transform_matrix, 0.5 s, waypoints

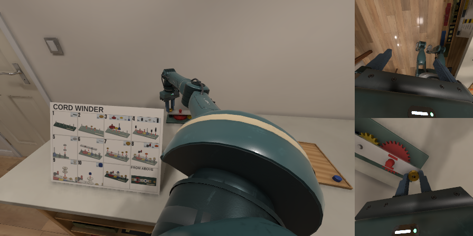R 403 -715 72, 1 1 -100, 42 91 1, 26. L 306 294 338, 0 0 -100, 0 -100 0, 110. Base. Head -66 34. Camera 66 -81 493, 34 -75 -56, -91 -41 0
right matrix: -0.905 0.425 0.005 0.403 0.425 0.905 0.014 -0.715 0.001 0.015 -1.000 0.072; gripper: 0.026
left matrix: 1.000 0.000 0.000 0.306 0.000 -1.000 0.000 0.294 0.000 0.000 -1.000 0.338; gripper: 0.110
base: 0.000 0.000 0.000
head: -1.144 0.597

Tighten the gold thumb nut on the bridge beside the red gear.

right matrix: -0.906 0.423 0.004 0.403 0.423 0.906 0.015 -0.715 0.002 0.015 -1.000 0.073; gripper: 0.036
base: 0.000 0.000 0.001
